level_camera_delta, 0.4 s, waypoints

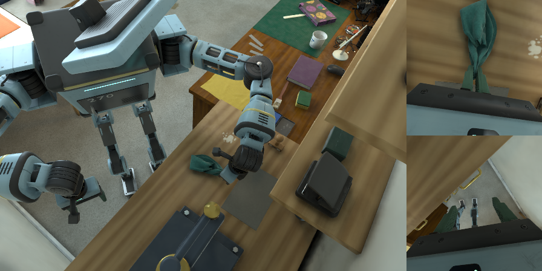R -324 858 273, 0 100 0, -90 0 -44, 80. L 121 917 411, -22 96 19, 63 -1 78, 7. Base. Camera 1827, 4 85 53, 100 -4 0

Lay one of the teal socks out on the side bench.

R500500500 L473471525468487455499 B500500500
